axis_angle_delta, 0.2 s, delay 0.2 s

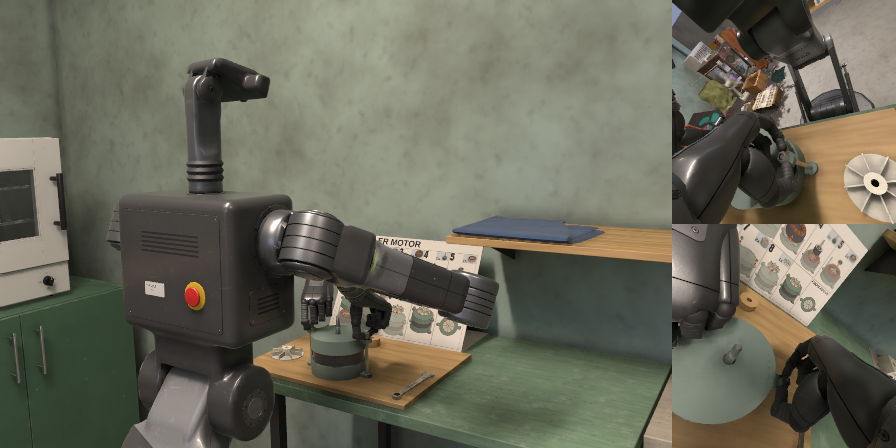R 406 -84 106, 0 0 -100, 99 -11 0, 7, tips 17 30 107, 18 60 109, 6 45 63, -10 42 56, -22 42 51. L 402 73 105, 0 0 -100, 90 43 0, 7, tips 19 -31 106, 21 -60 108, 6 -45 62, -11 -43 56, -22 -41 51. Base. Camera -832 -853 595, 82 56 -15, 56 -83 -2

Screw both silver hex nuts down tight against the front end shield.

right position: 0.2 0.0 0.0; rotation: -0.01 0.00 1.00 21.8; gripper: 1.2; thumb: 0.0 -0.3 -0.1; index: -0.1 0.6 -0.1; middle: 0.0 -0.2 1.0; ring: 0.0 -0.2 0.6; little: 0.1 -0.2 0.6
left position: 0.1 0.0 0.0; rotation: 0.01 0.00 1.00 21.6; gripper: 1.2; thumb: -0.1 0.3 0.1; index: -0.3 -0.6 0.0; middle: 0.0 0.2 1.0; ring: 0.0 0.2 0.6; little: 0.1 0.3 0.6
base: 0.0 0.0 0.0
